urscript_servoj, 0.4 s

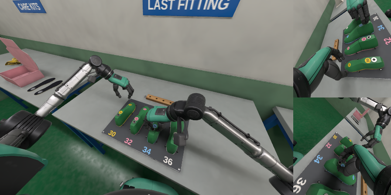R joints 41 33 -52 127 58 -75 -8, 336 35 953, 4 5 -100, 20 98 6, 18, tips 15 28 124, 24 64 125, 6 59 124, -10 43 57, -22 41 51. L joints 45 47 -29 90 89 -88 -54, 496 228 971, -1 -2 -100, -18 98 -2, 38, tips 15 -20 124, 23 -74 125, 6 -73 125, -10 -40 66, -22 -39 59. Torso joints 296. Base. Camera 115 16 1356, 70 15 -69, 19 -98 -1
servoj([0.7110, 0.5774, -0.9138, 2.2158, 1.0140, -1.3006, -0.1337]) # right
rq_move(207) # right
set_thumb([0.015, 0.028, 0.124]) # right
set_index([0.024, 0.064, 0.125]) # right
set_middle([0.006, 0.059, 0.124]) # right
set_ring([-0.010, 0.043, 0.057]) # right
set_little([-0.022, 0.041, 0.051]) # right
servoj([0.7924, 0.8158, -0.5028, 1.5740, 1.5602, -1.5298, -0.9464]) # left
rq_move(154) # left
set_thumb([0.015, -0.020, 0.124]) # left
set_index([0.023, -0.074, 0.125]) # left
set_middle([0.006, -0.073, 0.125]) # left
set_ring([-0.010, -0.040, 0.066]) # left
set_little([-0.022, -0.039, 0.059]) # left
set_torso([0.296])
set_base([0.000, 0.000, 0.0000])

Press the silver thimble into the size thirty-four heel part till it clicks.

servoj([0.7795, 0.4783, -0.9470, 2.1388, 1.0122, -1.3669, -0.0939]) # right
rq_move(155) # right
set_thumb([0.015, 0.020, 0.124]) # right
set_index([0.024, 0.073, 0.125]) # right
set_middle([0.006, 0.073, 0.125]) # right
set_ring([-0.010, 0.041, 0.064]) # right
set_little([-0.021, 0.039, 0.058]) # right
set_thumb([0.016, -0.021, 0.124]) # left
set_index([0.024, -0.074, 0.125]) # left
set_little([-0.021, -0.039, 0.059]) # left
set_base([0.000, 0.000, 0.0001])
